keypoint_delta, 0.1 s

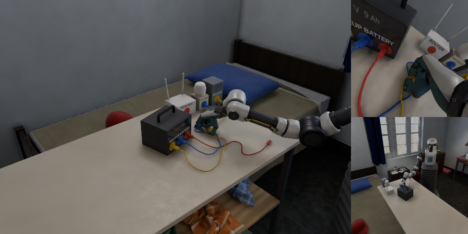R 128 768 1157, -14 98 -11, -75 -4 66, 8, tips 18 31 107, 18 63 107, 6 44 75, -10 40 66, -21 39 60. Base. Camera 767, 0 51 86, 100 1 0

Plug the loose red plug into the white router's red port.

R501495499497500502504500496t500500500i500499500m500500500r500500499l499500500
